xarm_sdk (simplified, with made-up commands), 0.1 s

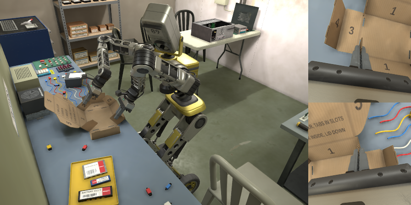R 490 -173 69, 65 -4 -76, -7 -100 -1, 2. L 373 38 64, 62 -5 -78, -10 -100 -1, 2. Base. Camera 654 1000 815, -39 -73 -56, -89 46 1
right.set_servo_cartesian([489.8, -173.1, 69.1, -179.1, -40.5, -4.5])
right.set_gripper_position(16)
left.set_servo_cartesian([372.5, 37.6, 63.7, -179.4, -38.7, -6.0])
left.set_gripper_position(16)
base.move(0.0, 0.0, 0.0)

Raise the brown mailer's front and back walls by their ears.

right.set_servo_cartesian([493.1, -175.0, 62.0, -180.1, -33.0, -3.9])
right.set_gripper_position(170)
left.set_servo_cartesian([388.1, 37.6, 57.2, -179.2, -24.0, -5.6])
left.set_gripper_position(0)
